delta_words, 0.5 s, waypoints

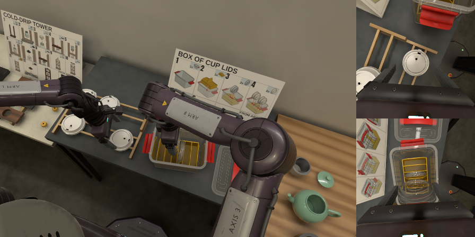R 34 775 338, 17 98 -2, -13 0 -99, 93. L -194 856 393, 29 96 0, -2 0 -100, 105. Base. Camera 944, 5 88 48, 100 -6 0

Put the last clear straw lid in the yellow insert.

R right 1 down 72 tipleft 2 close 2 L right 9 down 37 near 2 ccw 4 B500500500
